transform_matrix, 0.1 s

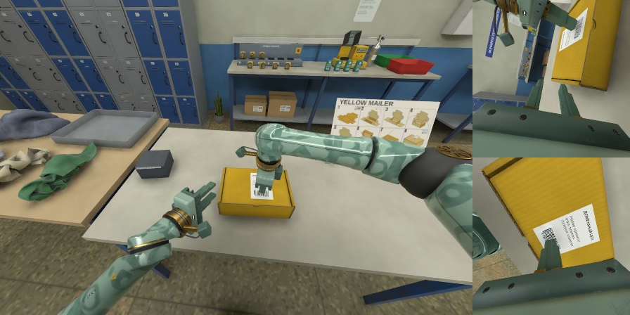R 499 -51 883, 0 0 -100, 99 -15 0, 0. L 453 111 917, 88 -40 -25, -27 0 -96, 31. Base. Head 5 43. Camera 171 8 1324, 73 7 -68, 9 -100 0
right matrix: 0.149 0.989 0.004 0.499 0.989 -0.149 0.003 -0.051 0.004 0.003 -1.000 0.883; gripper: 0.000
left matrix: -0.384 -0.268 0.884 0.453 -0.918 0.002 -0.398 0.111 0.105 -0.963 -0.247 0.917; gripper: 0.031
base: 0.000 0.000 0.000
head: 0.092 0.742

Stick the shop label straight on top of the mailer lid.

right matrix: 0.150 0.989 -0.006 0.495 0.989 -0.150 0.002 -0.051 0.001 -0.006 -1.000 0.872
left matrix: -0.383 -0.269 0.884 0.453 -0.918 0.002 -0.397 0.111 0.105 -0.963 -0.247 0.917
